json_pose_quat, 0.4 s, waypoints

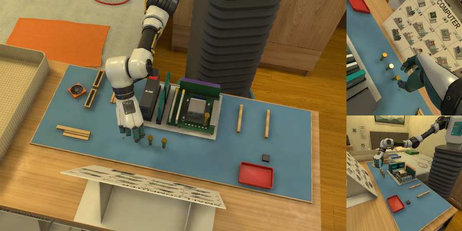R 587 -487 89, 0 0 -100, 99 17 0, 30, tips 15 24 124, 24 69 125, 6 69 125, -10 40 66, -22 39 59. Base. Camera 1211 -505 1113, -54 12 -83, 15 99 5
{"arm": {"position": [0.587, -0.487, 0.089], "rotation": [0.002, -0.644, -0.765, -0.001], "gripper": 0.030, "thumb": [0.015, 0.024, 0.124], "index": [0.024, 0.069, 0.125], "middle": [0.006, 0.069, 0.125], "ring": [-0.010, 0.040, 0.066], "little": [-0.022, 0.039, 0.059]}, "base": [0.000, 0.000, 0.000]}

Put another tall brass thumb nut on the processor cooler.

{"arm": {"position": [0.581, -0.487, 0.060], "rotation": [0.000, -0.644, -0.765, 0.001], "gripper": 0.031, "index": [0.024, 0.070, 0.125], "middle": [0.006, 0.070, 0.125], "little": [-0.021, 0.039, 0.058]}}
